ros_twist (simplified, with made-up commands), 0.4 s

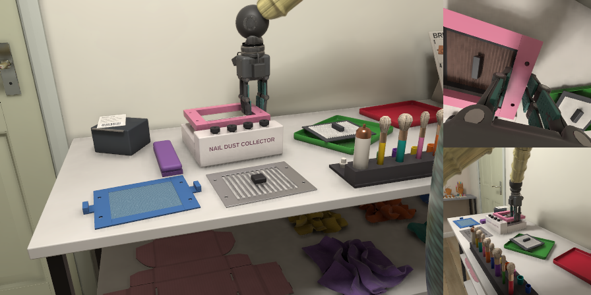R 771 -222 97, 0 0 -100, -40 -92 0, 31. Base. Camera 41 513 387, 71 -60 -37, -65 -76 -4

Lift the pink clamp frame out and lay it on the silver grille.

twist: {linear: {x: -0.001, y: -0.001, z: 0.024}, angular: {x: 0.00, y: 0.00, z: 0.00}}
gripper: {position: 0.022}
cmd_vel: {linear: {x: 0.000, y: 0.000}, angular: {z: 0.000}}
